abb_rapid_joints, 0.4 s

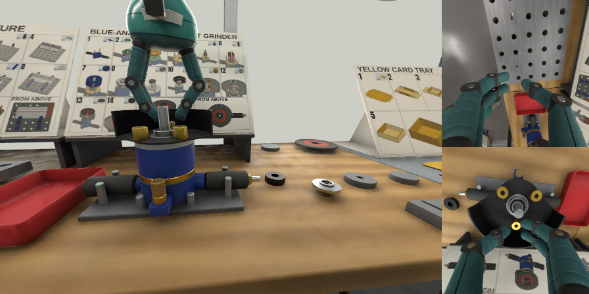R joints 118 35 -67 97 94 -96 -10, 458 44 136, 8 3 -100, -14 99 2, 16, tips 0 -17 145, 12 16 146, -12 17 147. L joints 114 118 -75 113 -69 98 14, 373 452 195, 0 0 -100, 98 -17 0, 19, tips 0 19 145, 12 -18 146, -12 -18 147. Torso joints 397. Base. Head -6 16. Camera 190 -10 150, 96 -10 -27, -11 -99 0
T_ROB_R: MoveAbsJ [118.2,35.2,-67.0,96.7,93.6,-95.7,-10.0], vmax, fine, tool0;
T_ROB_R: g_MoveTo 16.4;
T_ROB_R: Set_thumb [0.0,-17.0,145.5];
T_ROB_R: Set_index [11.5,16.1,146.2];
T_ROB_R: Set_middle [-11.5,16.8,146.8];
T_ROB_L: MoveAbsJ [114.2,117.7,-74.8,113.3,-69.1,98.1,13.6], vmax, fine, tool0;
T_ROB_L: g_MoveTo 19.2;
T_ROB_L: Set_thumb [0.0,18.6,145.1];
T_ROB_L: Set_index [11.5,-17.7,146.5];
T_ROB_L: Set_middle [-11.5,-17.7,146.7];
Set_torso [396.8];
Set_base [0.0,0.0,0.0];
Set_head [-6.1,15.8];

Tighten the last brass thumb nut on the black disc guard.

T_ROB_R: MoveAbsJ [117.7,35.2,-67.2,96.9,93.3,-95.4,-9.9], vmax, fine, tool0;
T_ROB_R: g_MoveTo 16.2;
T_ROB_R: Set_index [11.5,16.0,145.8];
T_ROB_R: Set_middle [-11.5,17.2,147.0];
T_ROB_L: g_MoveTo 19.3;
T_ROB_L: Set_thumb [0.0,19.5,145.1];
T_ROB_L: Set_index [11.5,-18.5,146.5];
T_ROB_L: Set_middle [-11.5,-17.6,146.8];
Set_base [-0.1,-0.1,0.0];
